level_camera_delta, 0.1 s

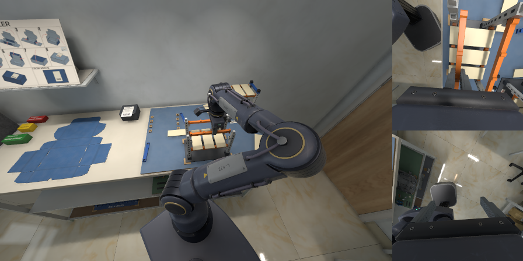R 512 329 -61, 0 100 0, 61 0 -80, 110. L 88 500 432, 0 100 0, -13 0 99, 11. Base. Head 53 49. Camera 726, 0 75 66, 100 0 0

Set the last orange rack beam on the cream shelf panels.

R500500500 L499498497500501500489 E499500
